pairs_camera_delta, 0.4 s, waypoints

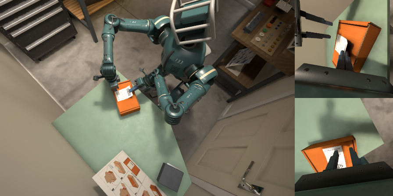R -215 -71 924, -7 36 93, -36 -88 32, 34. L -108 -50 947, -82 44 37, 46 10 88, 0. Base. Camera 981, 8 -34 -94

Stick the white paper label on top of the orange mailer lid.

R: position x=+15 y=+51 z=+21 rotation rx=+1.5 ry=-0.4 rz=+0.2 | L: position x=+0 y=+1 z=+5 rotation rx=+0.1 ry=+0.3 rz=+0.2 grip=+1 | base forward=+0 left=+0 turn_left=+0.0
